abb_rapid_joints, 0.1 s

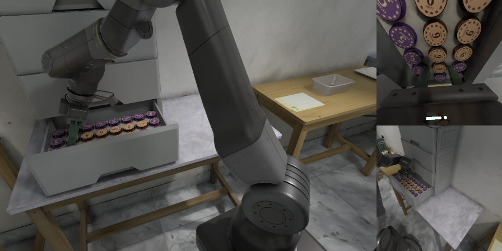R joints -38 37 76 22 52 -58, 518 363 135, 4 41 -91, -100 9 0, 45. Torso joints 324. Base. Camera -117 287 536, 74 -37 -57, -45 -89 -1
MoveAbsJ [-37.7,36.9,76.0,22.3,52.2,-58.4], vmax, fine, tool0;
g_MoveTo 45.4;
Set_torso [324.4];
Set_base [0.0,0.0,0.0];

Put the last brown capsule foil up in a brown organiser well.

g_MoveTo 51.4;
Set_base [0.0,0.2,0.0];
